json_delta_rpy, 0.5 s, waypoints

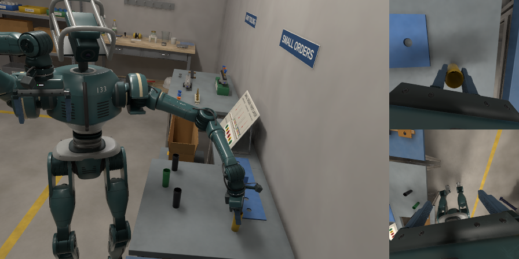R 401 -113 1301, 0 0 -100, 0 -100 0, 110. L 525 545 883, 16 20 -97, 82 -57 1, 32. Base. Camera 1241 -14 1685, -82 36 -44, 35 93 12

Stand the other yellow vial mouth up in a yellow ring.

{"left": {"position": {"x": -13.8, "y": -0.7, "z": 87.0}, "rotation": {"roll": 0.1, "pitch": -0.1, "yaw": 3.0}, "grip": 0.01}, "base": {"forward": -0.2, "left": 0.0, "turn_left": 0.0}}
